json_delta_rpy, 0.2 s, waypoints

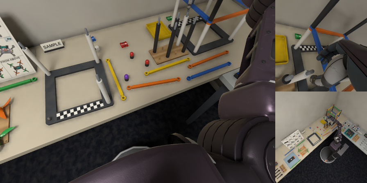R 604 -486 999, 0 0 -100, 71 -71 0, 34, tips 13 16 105, 20 63 106, 5 63 106, -8 34 56, -18 33 50. Base. Head -23 60. Camera 112 -29 1328, 45 -19 -87, -39 -92 0

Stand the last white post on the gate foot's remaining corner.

{"arm": {"position": {"x": -1.3, "y": -1.2, "z": -15.9}, "thumb": {"thumb_x": 0.1, "thumb_y": 0.1, "thumb_z": 0.0}, "index": {"index_x": 0.0, "index_y": 0.7, "index_z": -0.7}, "middle": {"middle_x": 0.0, "middle_y": -0.1, "middle_z": 0.0}, "ring": {"ring_x": 0.0, "ring_y": -0.1, "ring_z": -0.1}, "little": {"little_x": 0.2, "little_y": 0.0, "little_z": 0.0}}, "base": {"forward": 0.1, "left": 0.1, "turn_left": 0.0}}
